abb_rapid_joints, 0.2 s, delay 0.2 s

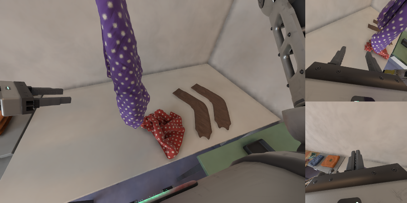R joints 114 23 -45 104 62 -94 50, 426 -29 1496, 87 43 -27, 44 -90 0, 2. L joints 83 80 -86 120 113 -37 -27, 442 195 1094, 43 -70 -57, -83 -55 5, 60. Torso joints 476. Base. Head -17 49. Camera 115 -23 1346, 63 -19 -75, -29 -96 0
T_ROB_R: MoveAbsJ [114.1,22.7,-45.2,104.2,62.5,-94.0,49.9], vmax, fine, tool0;
T_ROB_R: g_MoveTo 1.6;
T_ROB_L: MoveAbsJ [83.5,80.0,-86.1,120.3,112.7,-37.5,-27.3], vmax, fine, tool0;
T_ROB_L: g_MoveTo 59.9;
Set_torso [475.9];
Set_base [0.0,0.0,0.0];
Set_head [-17.1,48.6];

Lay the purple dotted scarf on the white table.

T_ROB_R: g_MoveTo 4.3;
T_ROB_L: MoveAbsJ [80.8,78.9,-83.7,117.4,123.0,-36.1,-42.4], vmax, fine, tool0;
Set_base [-0.1,0.0,0.0];
Set_head [-17.0,48.6];
